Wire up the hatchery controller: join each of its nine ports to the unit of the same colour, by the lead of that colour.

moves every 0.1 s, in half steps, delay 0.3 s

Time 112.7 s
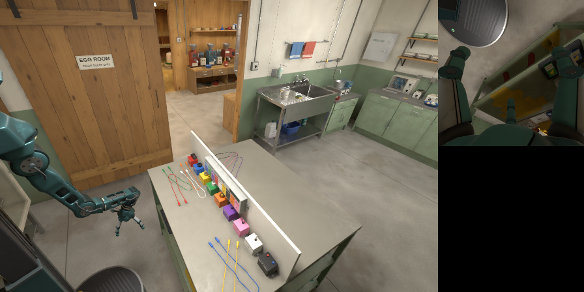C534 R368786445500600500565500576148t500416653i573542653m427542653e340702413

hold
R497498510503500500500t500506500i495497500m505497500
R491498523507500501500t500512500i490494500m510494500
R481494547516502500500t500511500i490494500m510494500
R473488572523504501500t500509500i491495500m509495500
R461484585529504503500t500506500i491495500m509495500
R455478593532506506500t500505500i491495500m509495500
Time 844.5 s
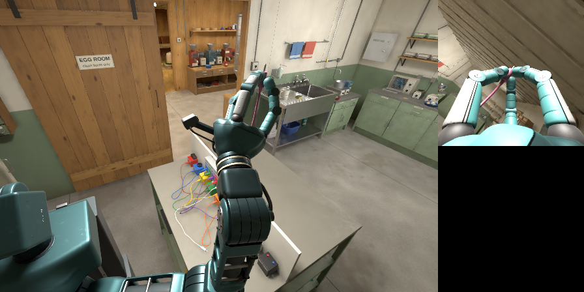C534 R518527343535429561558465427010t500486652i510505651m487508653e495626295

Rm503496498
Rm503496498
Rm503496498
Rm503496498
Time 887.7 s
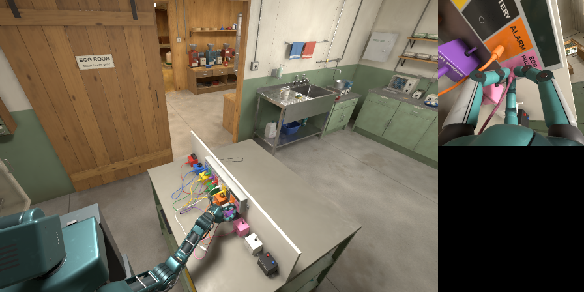C534 R527731434585524547553452430007t500489651i512507651m491505650e448727344

Rt500495501i501501500
Rm501500500
Rt500499500
Rt500501500
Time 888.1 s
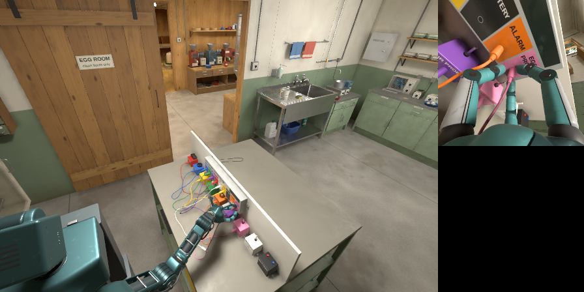C534 R527731434585524547552452430027t500478653i518511653m482511653e448727344

Rt500502499
hold
Rt500502499
hold
Rt500501500
Rt500501500
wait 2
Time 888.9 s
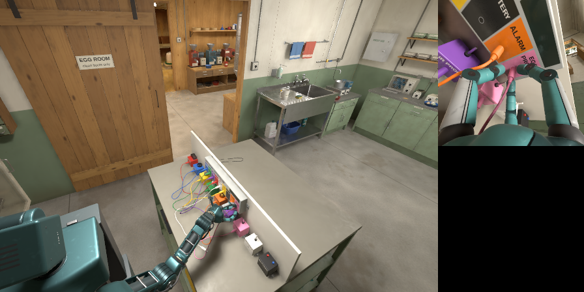C534 R527731434585524547553452430024t500480652i518510652m482510653e448727344

R494496498t500498501i501501500m498501500
R485490493
R475480486t500498500
R464472480t500498500
R457466474t500499500
R453464468500504500500
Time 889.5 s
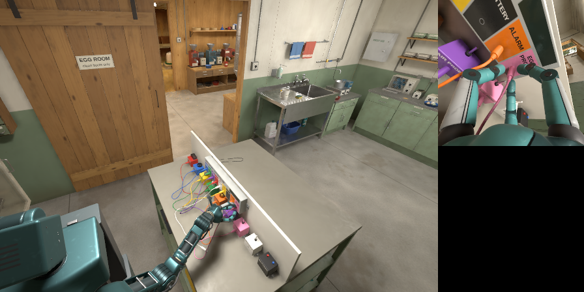C534 R524729432585524547553452430028t500478653i519511652m481511653e447729343

R461460459500512503500t500501500
R472458450499518507500
R485464440499526510500
R495472432501532511500
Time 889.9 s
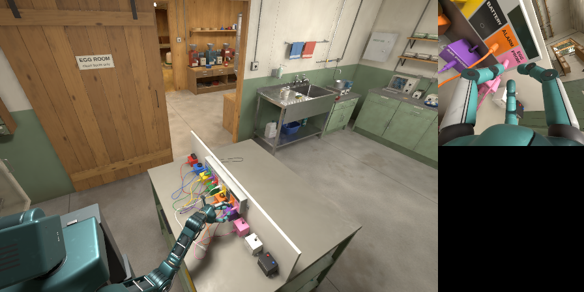C534 R515721425586524544551452428028t500477653i519511652m480511653e442733341

R496482428500536513500
R497490426500536513500
R497496426501536514500
R497500426501536514500
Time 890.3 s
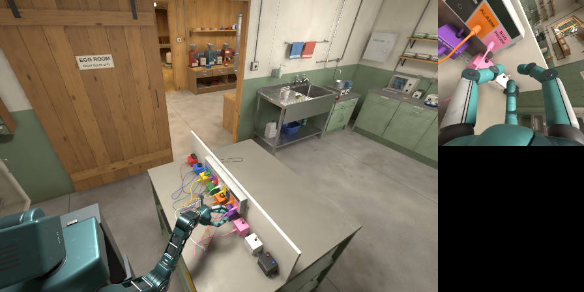C534 R513715411591532526538456419028t500478653i519511652m480511653e440733341

R497500426498536514500
R497498426498536514500
R497498426500538513500
R497500426500536513500
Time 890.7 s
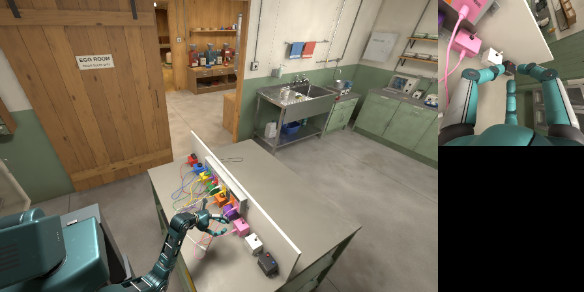C534 R512715394591541502520459411028t500478653i519511652m480511653e440734341

R493510428500534513500
R490522431500532513500
R482546440499526510500
R476568448499518507500
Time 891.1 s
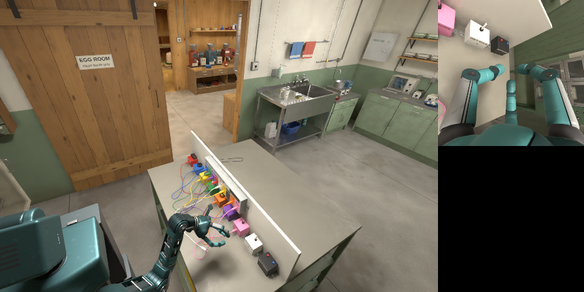C534 R511716378584550479501460408028t500478653i519511652m480511653e441733341

R468588454500514506500
R467594456500512503500
R467596459499512504500
R468592460499512504500
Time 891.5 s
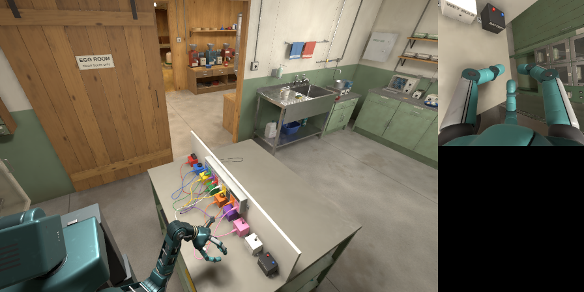C534 R506729366577555467489460409028t500478653i519511652m480511653e436740332

R473578467500510503500
R478558476500506503500
R488532487
hold
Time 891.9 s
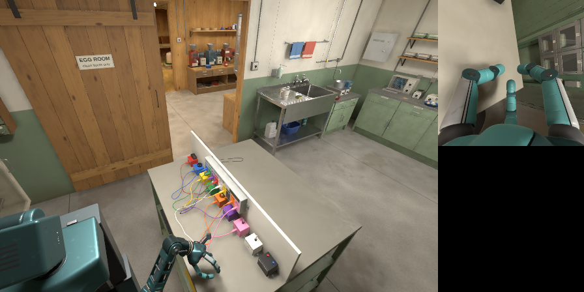C534 R500747358573556461483459410028t500478653i519511652m480511653e428746322

hold
hold
hold
B499500500
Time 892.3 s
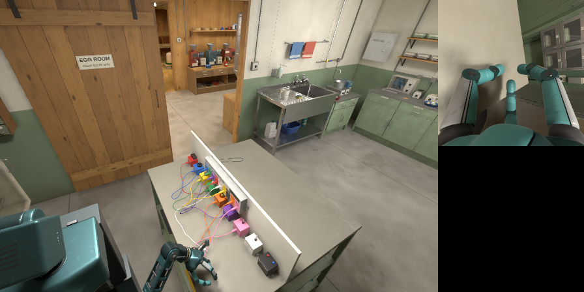C534 R498753356572557460482459411028t500478653i519511652m480511653e424748316

B493500499
B482500498
B468500497
B455500496
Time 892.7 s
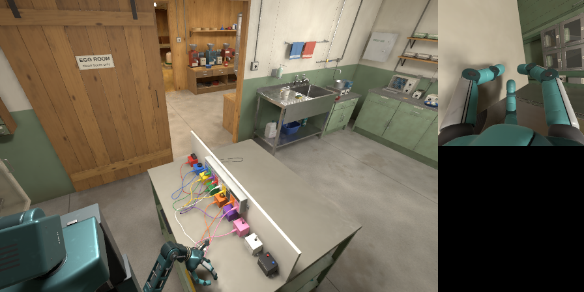C534 R498753356571557460482459410028t500478653i519511652m480511653e424748317

B446500495
B440500494
B436500494
B436500494
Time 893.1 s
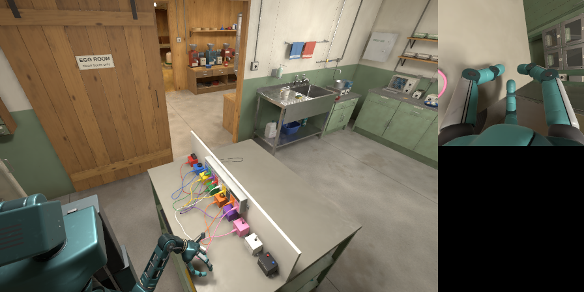C534 R490753370571557459481459411028t500478653i519511652m480511653e415748332

B439500494
B446500495
B455500495
B466500496
